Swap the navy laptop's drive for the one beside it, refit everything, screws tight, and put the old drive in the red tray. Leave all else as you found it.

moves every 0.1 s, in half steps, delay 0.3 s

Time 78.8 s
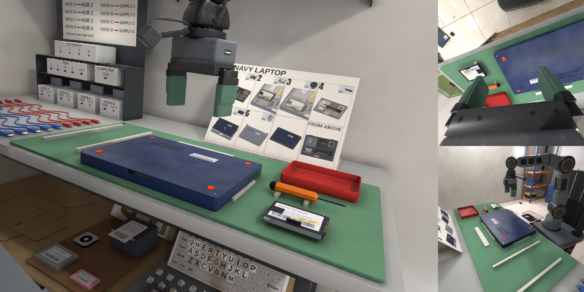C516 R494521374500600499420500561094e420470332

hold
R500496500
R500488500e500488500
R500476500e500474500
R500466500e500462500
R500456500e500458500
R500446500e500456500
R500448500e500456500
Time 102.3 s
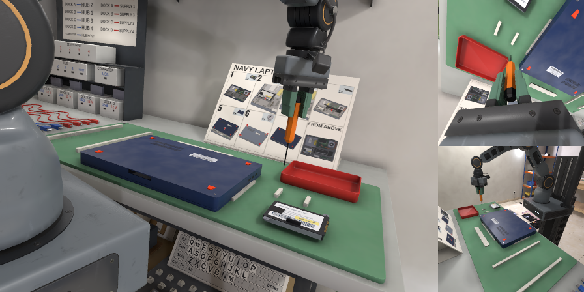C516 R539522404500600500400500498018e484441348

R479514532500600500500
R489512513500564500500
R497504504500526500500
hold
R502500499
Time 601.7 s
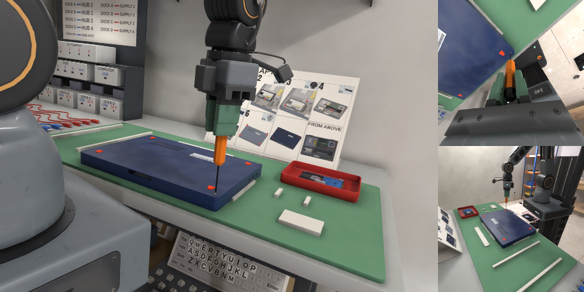C516 R504528368500600499531499405018e458424322

R504506507501626502500
R505506504501626502500
R505506504500624500500
R504506503500624500500
R505506502502626499500
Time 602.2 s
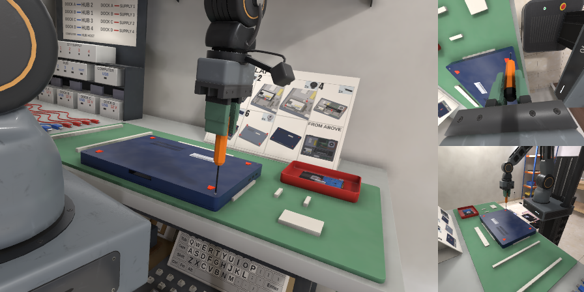C516 R505528369500600500429500430018e459424323

R506506499503626501500
R506506499503626501500
R506506499501626502500
R503506498500624500500
R503506496500624500500
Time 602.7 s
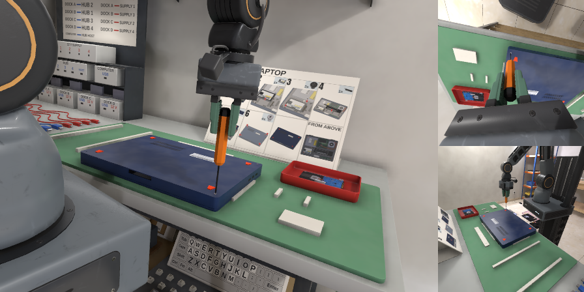C516 R506528369500600500406500533018e460424323

R502506495502626499500
R502506495501626502500
R500506496501626502500
R497506495500626500500
R495506496500624500500
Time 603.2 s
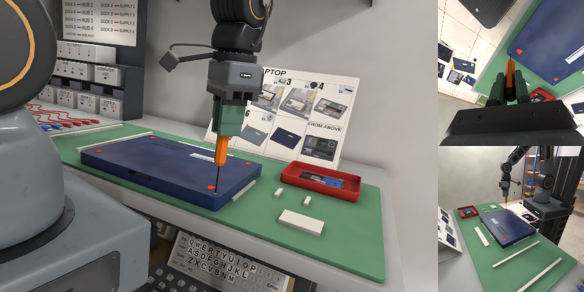C516 R507528368500600500489500599018e460424323

R495506496500624500500
R496506497501626502500
R495506498501626502500
R493506499500624500500
R494506501500624500500
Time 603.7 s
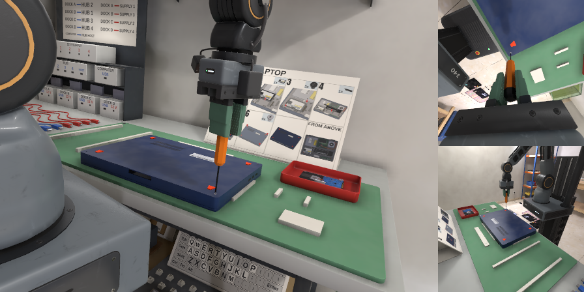C516 R506528367500600500585500553018e459424322

R495506503501618502500
R497506502501576502500
R498506501500530500500
hold
hold
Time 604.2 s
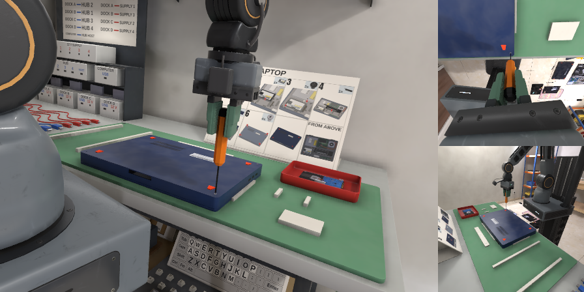C516 R505528367500600500588500452018e459424322

R500500500
R500494500500492500500
R502494499500452500500
R504496500500406500500
R504500500500382500500
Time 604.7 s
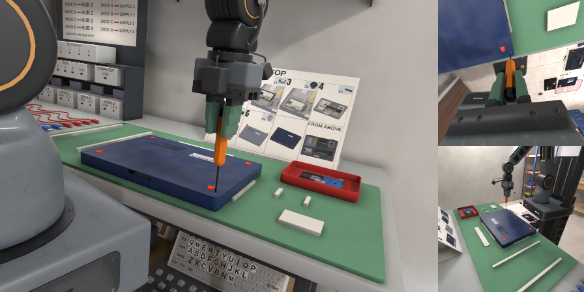C516 R505528367500600500585500448018e458424321

R505500502500378500500
R505500502500378500500
R505498502500378500500
R505500502499376498500
R504500503499376498500
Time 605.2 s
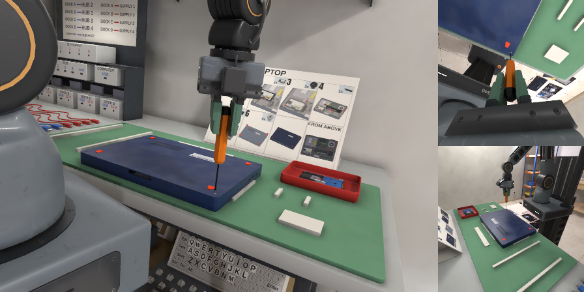C516 R506528367500600500597500523018e458424322

R503500505500376500500
R501500506500378500500
R498500505500378500500
R498500505500378500500
R498500505500376500500
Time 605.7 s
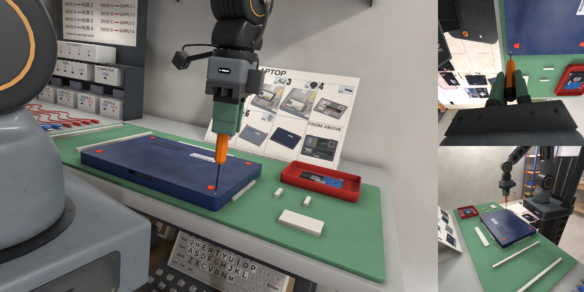C516 R507528368500600500510500599018e459424323

R496500505500376500500
R495500503499376498500
R495500503499378498500
R497498502500378500500
R496498500500378500500
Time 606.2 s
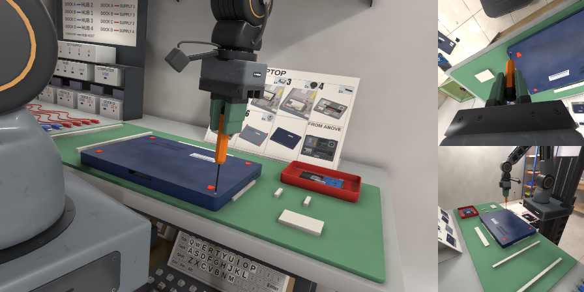C516 R506528369500600500415500553018e459424323

R495500498500376500500
R494500497500376500500
R495500496500376500500
R497500495499378498500
R499500494501378497500
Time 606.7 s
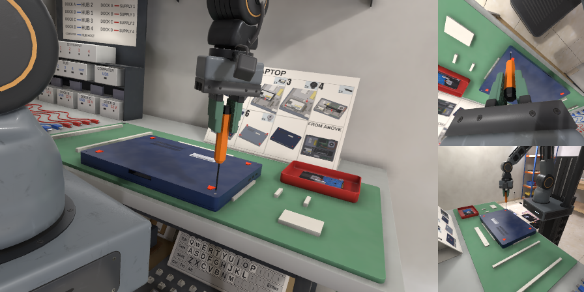C516 R505528369500600500416500446018e459424322

R500500496500378500500
R500500496500376500500
R502500495500384500500
R500504496500426500500
R500508500500480500500
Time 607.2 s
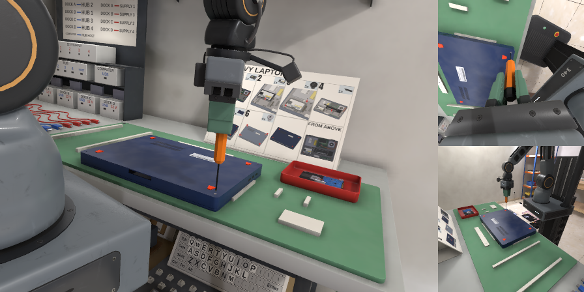C516 R504528368500600500511500401018e458424322

R499508503500546500500
R500504504500594500500
R500506504500618500500
R501506506501624502500
R501506506500626500500
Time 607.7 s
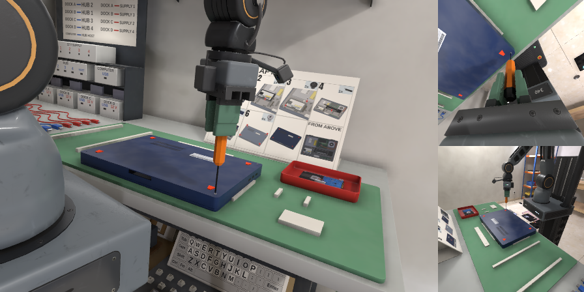C516 R504528367500600500540500409018e458424322

R503506505500626500500
R505506504501626502500
R505506502503626501500
R505506502500626500500
R505506502500626500500
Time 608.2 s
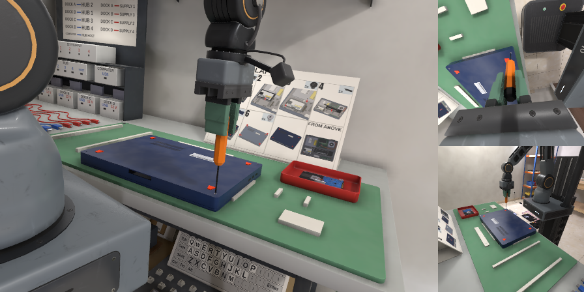C516 R505528369500600500429500429018e459424323

R504506500501626502500
R506506499503624501500
R505506497500624500500
R503506498500626500500
R503506496500626500500
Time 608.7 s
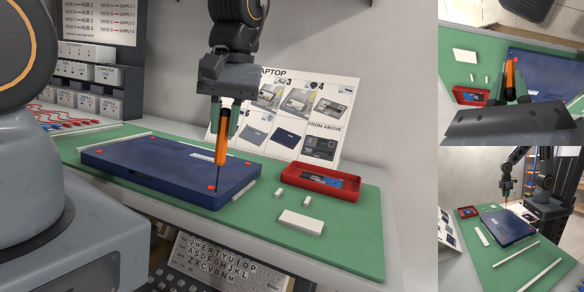C516 R506528369500600500406500533018e460424323

R502506495503626501500
R502506495503626501500
R500506496501626502500
R498506497500626500500
R497506495500626500500
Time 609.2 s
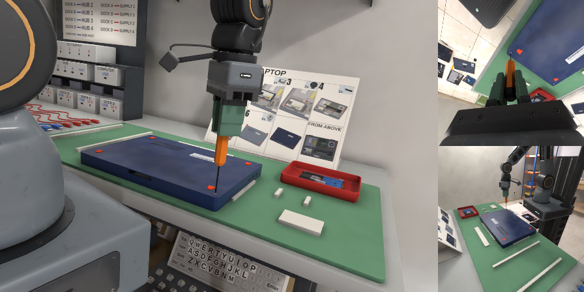C516 R507529368500600500489500599018e460424323

R495506496500626500500
R496506497501626502500
R495506498501624502500
R493506499500624500500
R494506501500626500500
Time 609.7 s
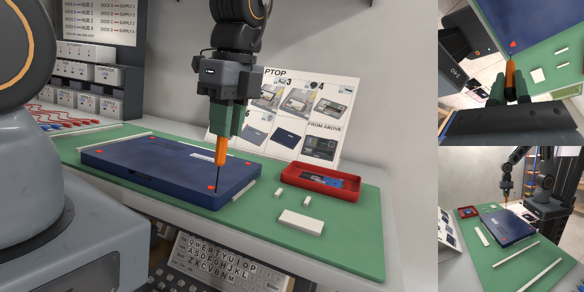C516 R506529367500600500585500553018e459424322

R495506503501618502500
R497506502501576502500
R498506501500530500500
hold
hold
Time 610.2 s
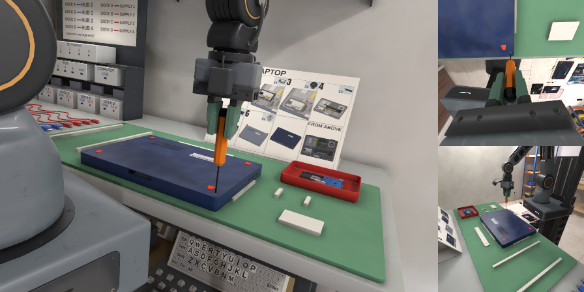C516 R505529367500600500588500452018e459424322

R500500500
R500494500500494500500
R502494499500452500500
R503496498500408500500
R504500500500384500500
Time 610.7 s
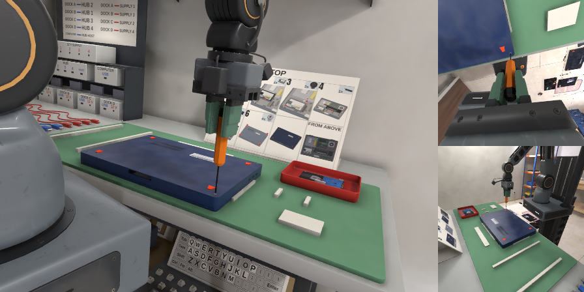C516 R505528367500600500586500449018e458424322

R505500502500380500500
R505500502500380500500
R505498502500380500500
R505500502500380500500
R504500503500380500500
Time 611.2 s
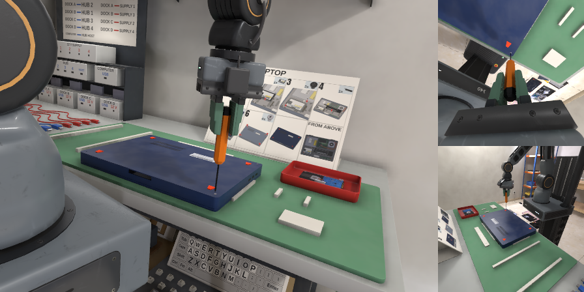C516 R506528367500600500591500542018e459424322

R503500505500380500500
R501500506499380498500
R499500507499378498500
R498500505500378500500
R497500504500380500500
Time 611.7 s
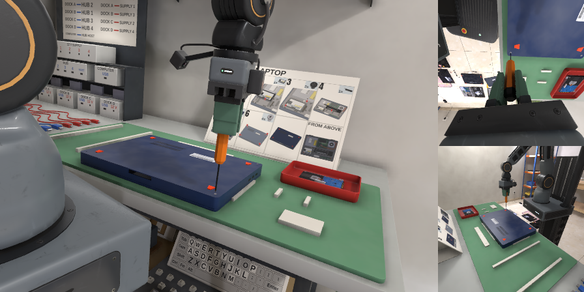C516 R507528368500600500504500600018e460424323

R497500504500380500500
R496500505500378500500
R495500503500380500500
R496500500500380500500
R496500500499388498500
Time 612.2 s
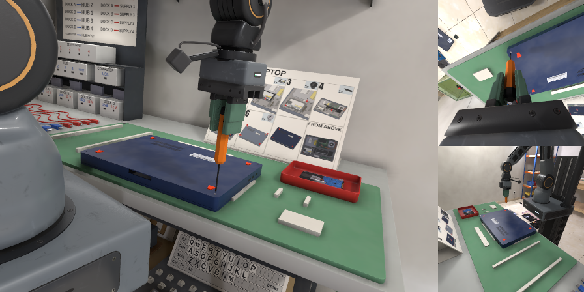C516 R506528369500600500412500548018e460424323

R497504499499428498500
R498508501500472500500
R500506500
hold
hold
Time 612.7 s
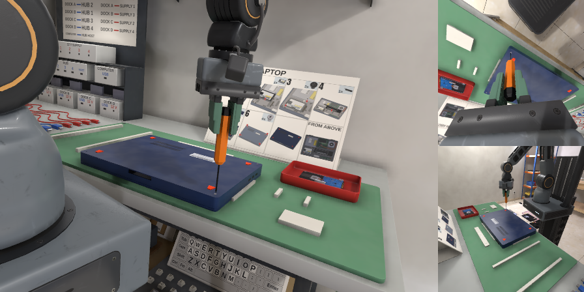C516 R505529369500600500403500475018e460424323

R503504501500550500500
R504506500500600500500
R506508499500622500500
R505508497503626501500
R504510495503626501500
R504510495500626500500
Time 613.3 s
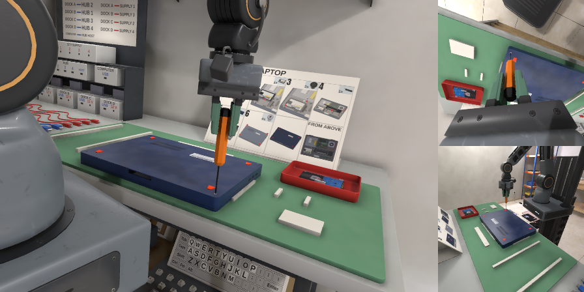C516 R506529369500600500402500519018e460424324

R503510496500626500500
R502510495501622502500
R500510496501604502500
R501508497500582500500
R499508498500570500500
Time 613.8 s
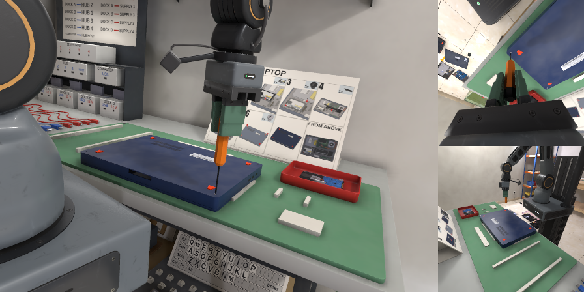C516 R507529368500600500474500597018e460424323

R498508497500568500500
R498508497502568499500
R498508497500570500500
R500500500500500500500
R501500502
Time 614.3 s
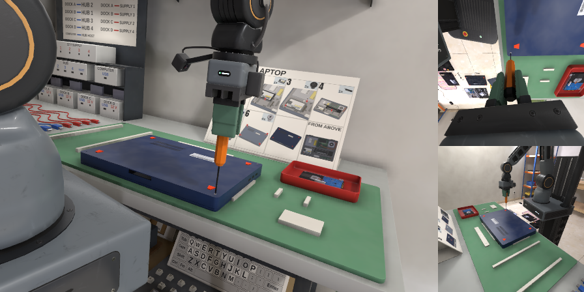C516 R507529367500600500537500593018e460424323

hold
R500500500500502500500
hold
hold
R500496500
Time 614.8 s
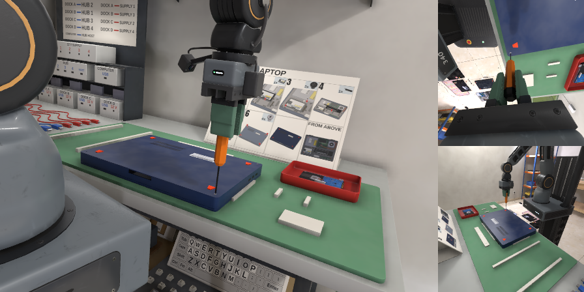C516 R507529367500600500548500588018e460424323

R500490500
R501484518500472500500
R500478546500430500500
R497480582500402500500
R492490610500394500500
R489498625500392500500
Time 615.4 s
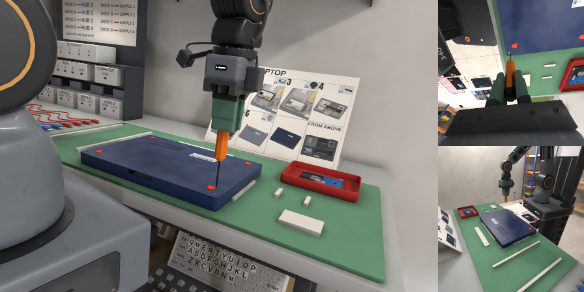C516 R507525371500600500527500596018e459424323

R490502629500392500500
R488500630501392502500
R488500630501394502500
R488500630502394499500
R487502629502392499500
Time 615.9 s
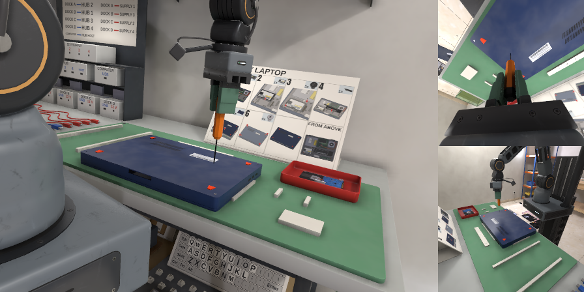C516 R505524403500600499435500576018e467430341

R487500629502392499500
R486500627503392501500
R487508617503392501500
R489518600502394499500
R492528568502394499500
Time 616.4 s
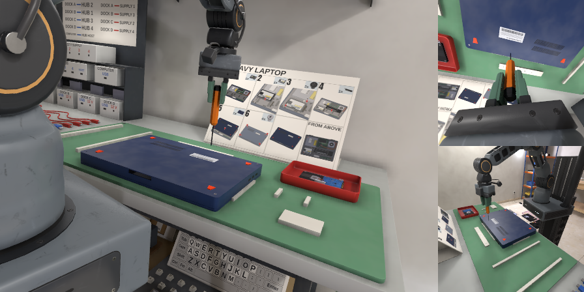C516 R502524437500600499401500488018e470445363

R494534535502392499500
R497528511500420500500
R501514502500462500500
hold
hold
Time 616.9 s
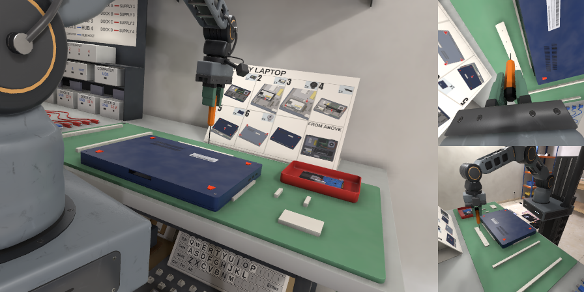C516 R500531452500600500448500414018e471459375

hold
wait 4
R500504500
R500508500
R497510499
R497508499
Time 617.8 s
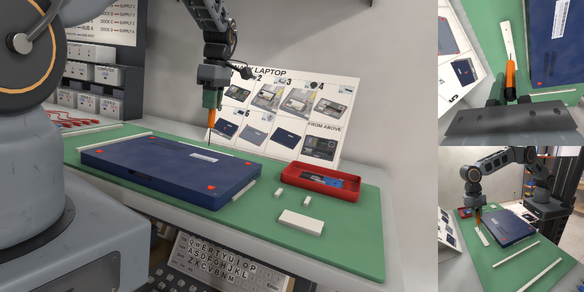C516 R500531452500600500452500412018e472460375

R500506500
R500506500
hold
R500498500
R500494500
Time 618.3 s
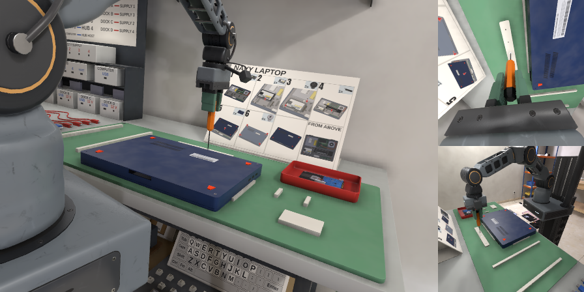C516 R500533452500600500452500412018e472460376

R502494499
R502492499
R500490500
R500486500
R500484500
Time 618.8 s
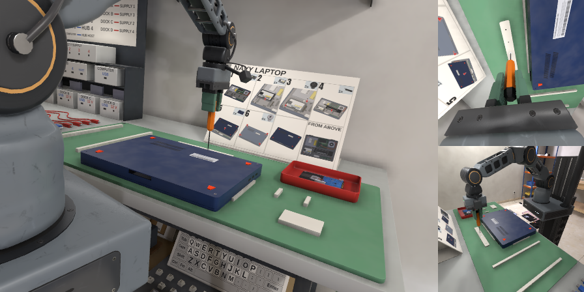C516 R500533452500600500452500412018e472460375

hold
R500496500
hold
hold
R484478488500472500500
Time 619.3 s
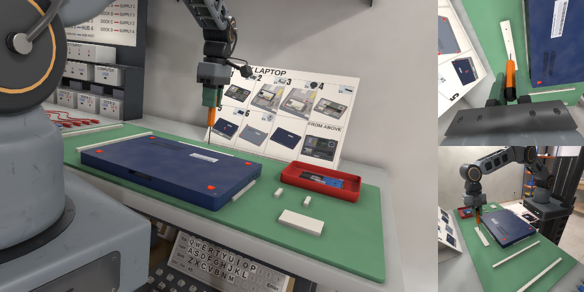C516 R500530452500600500452500412018e471459375

R466460476500444500500
R437464453502430499500
R415484438500430500500
R401494429500432500500
R400496427500432500500
R400498427498430501500
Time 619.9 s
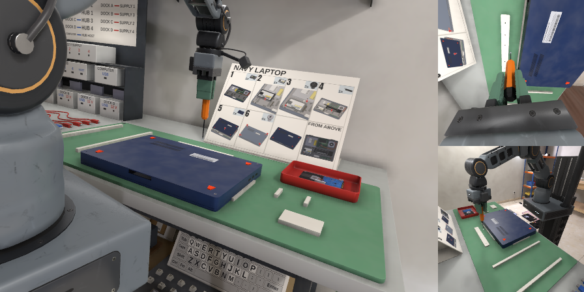C516 R490524445500600501489501401018e465446366

R400498427498430501500
R401498429498432501500
R403496428500432500500
R403496428500430500500
R404498430500430500500
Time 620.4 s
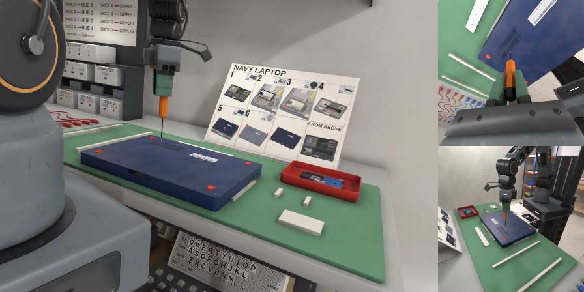C516 R464523427500600500550500413018e453433351

R412498437498432501500
R423500444498432501500
R446508461498432501500
R469516476500436500500
R486512492500458500500
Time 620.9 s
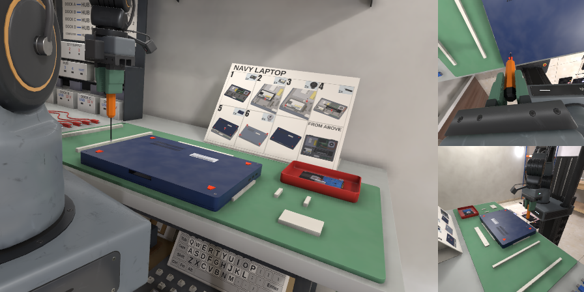C516 R442523410500600501589500454018e447427339

R496504497
hold
R500500500
hold
hold
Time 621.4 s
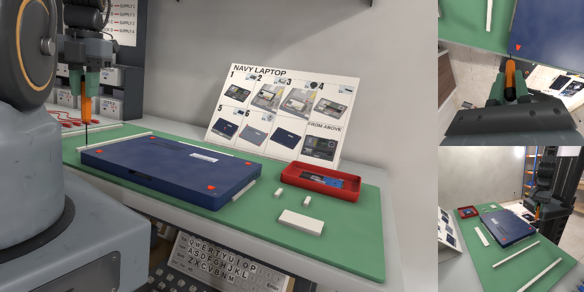C516 R434525404500600500600500496018e445426336

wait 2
R499504503
R499508503
R499510503
R500510500
R500508500
R500504500
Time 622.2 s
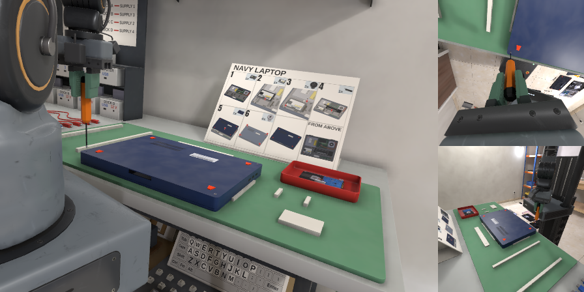C516 R434526405500600500600500495018e445427337

R500502500
hold
hold
R502498499
R502496499
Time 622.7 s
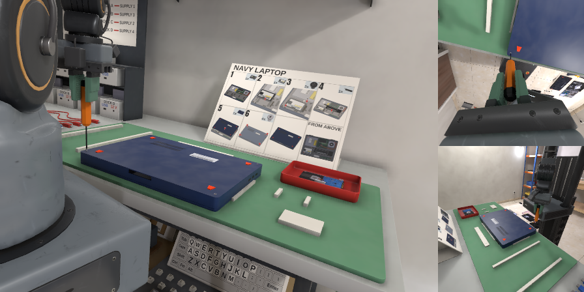C516 R433528405500600500600500495018e445427338

R500492500
R500492500
R500498500
R500506500
R500508500
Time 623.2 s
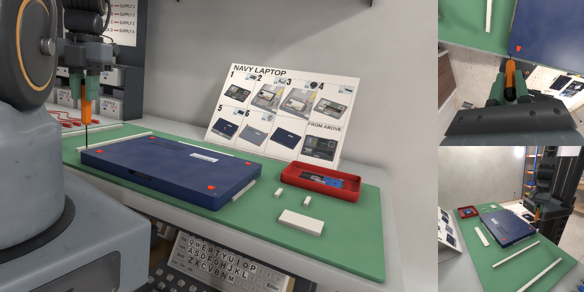C516 R434526405500600500600500495018e445427337

R500506500
hold
hold
R500498500
R499494498
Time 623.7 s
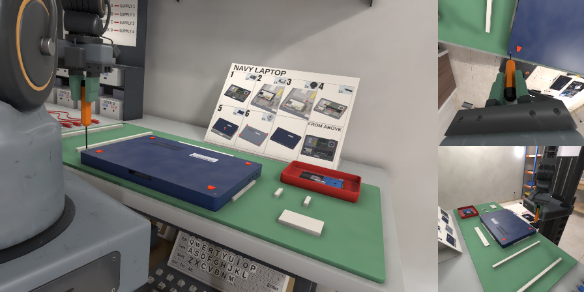C516 R434528405500600500600500495018e445427338

R500492500
R500492500
R500498500
R500504500
R500508500
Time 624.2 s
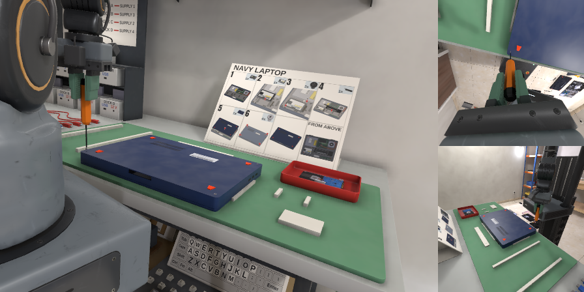C516 R434527405500600500600500495018e445427337

R500506500
hold
hold
hold
R500502500
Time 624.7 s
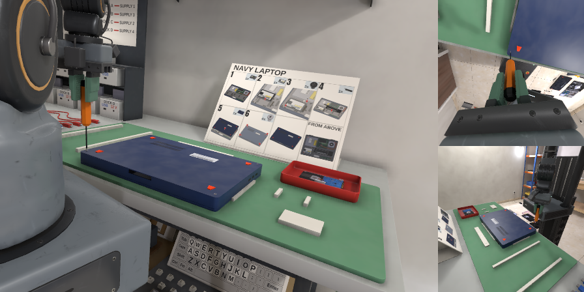C516 R433528405500600500600500495018e445427338

R500504500
hold
hold
R498504501498550501500
R497504502498600501500
R497504502500622500500
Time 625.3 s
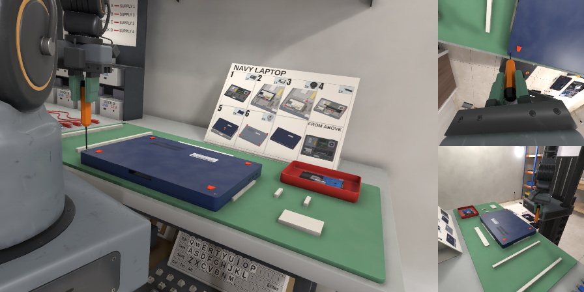C516 R433528405500600500600500495018e445427338

R495504503501622502500
R496502505501622502500
R498500505500622500500
R498500505498622501500
R500500504498622501500
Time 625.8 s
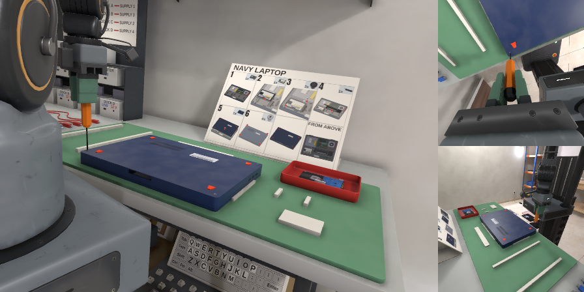C516 R433529405500600500558500419018e444427339

R502500503500624500500
R502500503500624500500
R502500503501624502500
R505500504501622502500
R506500503500622500500
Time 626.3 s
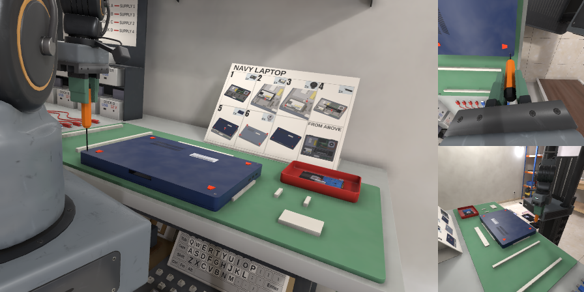C516 R433529407500600500452500412018e444428340

R505500502498622501500
R504500500500624500500
R506500499500624500500
R505500497501624502500
R505500497501622502500
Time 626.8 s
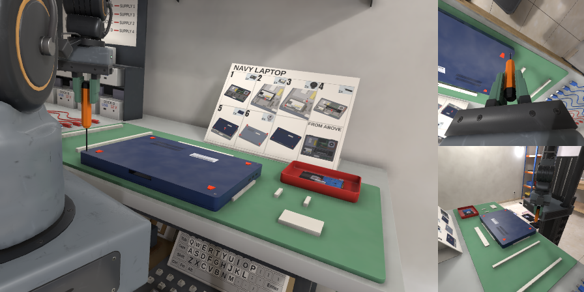C516 R434529407500600500400500493018e444428340

R503500496500622500500
R503500496500624500500
R502500495501624502500
R500500496501624502500
R498500497500622500500
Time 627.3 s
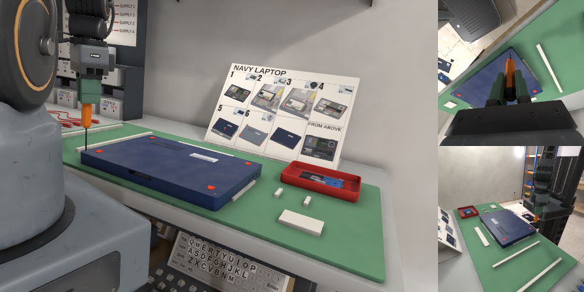C516 R435529407500600500461501592018e445428340

R498500497500622500500
R496500497501624502500
R496500497503616501500
R497500499502572499500
R499500498500528500500
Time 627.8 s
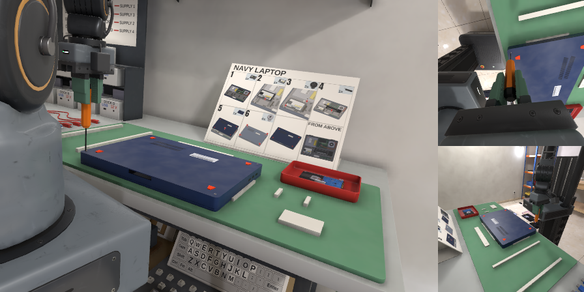C516 R435529405500600499566501575018e445427339

hold
hold
hold
hold
R500498500
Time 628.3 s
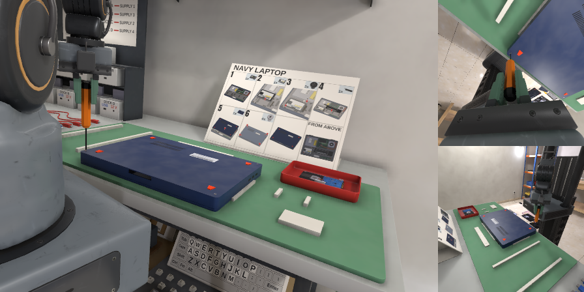C516 R434529405500600500592500540018e445427338

R500496500
R500492500
R500490500
R500488500
R500488500
